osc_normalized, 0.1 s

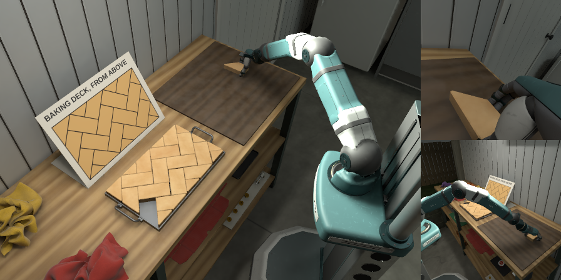R 485 -616 28, 37 1 -93, 12 -99 4, 63, tips 15 8 124, 21 86 125, 4 86 126. Base. Camera 371 762 1114, 11 -64 -76, -98 -21 3

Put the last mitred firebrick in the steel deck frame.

[0.004, -0.007, -0.002, -0.032, 0.112, 0.134, -0.31, 0.000, 0.000, 0.000, 0.000, 0.000, 0.000, 0.000, 0.000, 0.000, 0.000, 0.000, 0.000]
